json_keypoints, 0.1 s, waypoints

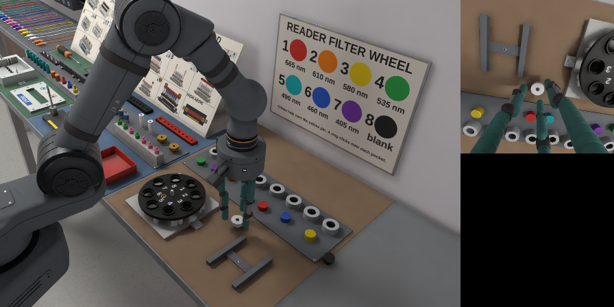R 435 -298 39, 1 0 -100, -53 85 0, 44. Base. Camera -197 -570 705, 73 35 -59, 44 -90 3
{"arm": {"points": [434.4, -298.2, 158.5, 452.0, -325.1, 38.6, 418.3, -271.0, 38.4]}, "base": [0.0, 0.0, 0.000]}

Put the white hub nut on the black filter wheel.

{"arm": {"points": [435.1, -297.6, 148.5, 452.7, -324.6, 28.6, 419.3, -270.4, 28.4]}, "base": [0.0, 0.1, 0.000]}
